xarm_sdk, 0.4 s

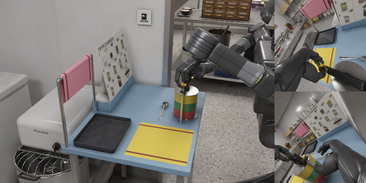R 363 -198 988, 13 97 -21, 99 -13 0, 40, tips 15 20 124, 24 75 125, 6 74 125, -10 41 66, -21 39 59. L 394 30 1036, -1 3 -100, -76 -65 -2, 20, tips 14 -27 125, 24 -62 125, 6 -62 126, -10 -43 56, -22 -41 51. Base. Camera 234 1314 1642, 26 -85 -45, -96 -29 0
right.set_servo_cartesian([363.4, -198.3, 987.9, -179.9, -78.0, 82.3])
right.set_gripper_position(352)
right.move_thumb(14.6, 19.7, 124.3)
right.move_index(24.1, 74.7, 125.4)
right.move_middle(6.4, 74.3, 125.1)
right.move_ring(-9.9, 40.6, 65.9)
right.move_little(-21.2, 39.3, 59.3)
left.set_servo_cartesian([394.2, 30.3, 1036.3, -179.1, 1.6, -49.7])
left.set_gripper_position(180)
left.move_thumb(14.5, -26.7, 124.6)
left.move_index(23.9, -62.0, 125.3)
left.move_middle(5.8, -62.0, 126.0)
left.move_ring(-10.0, -42.6, 56.1)
left.move_little(-21.7, -41.4, 50.9)
base.move(0.0, 0.0, 0.0)

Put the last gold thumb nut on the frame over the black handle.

right.set_servo_cartesian([363.2, -198.2, 988.0, -179.7, -78.0, 82.2])
right.set_gripper_position(355)
right.move_thumb(14.9, 20.0, 124.3)
right.move_index(24.0, 74.8, 125.4)
right.move_middle(6.4, 74.0, 125.1)
right.move_ring(-10.0, 40.6, 65.5)
right.move_little(-20.9, 39.4, 59.4)
left.set_servo_cartesian([394.4, 29.9, 1026.9, -179.1, 1.5, -49.8])
left.set_gripper_position(51)
left.move_thumb(14.9, -35.6, 122.6)
left.move_index(23.2, -58.2, 124.2)
left.move_middle(5.7, -56.9, 124.2)
left.move_ring(-10.4, -42.1, 56.5)
left.move_little(-21.3, -41.0, 51.2)
